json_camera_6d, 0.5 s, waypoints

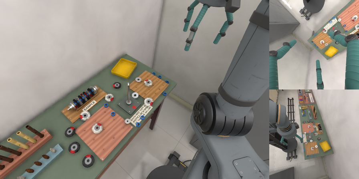R 228 -183 520, -2 60 80, -64 61 -47, 128. Base. Camera 726, 2 -60 -80
{"arm": {"position": [0.228, -0.183, 0.520], "rotation": [0.766, 0.524, -0.372, -0.642, 0.609, -0.465], "gripper": 0.128}, "base": [0.000, 0.000, 0.000]}

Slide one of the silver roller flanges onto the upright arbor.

{"arm": {"position": [0.232, -0.186, 0.524], "rotation": [0.766, 0.524, -0.373, -0.643, 0.604, -0.472], "gripper": 0.128}, "base": [0.000, -0.064, 0.000]}
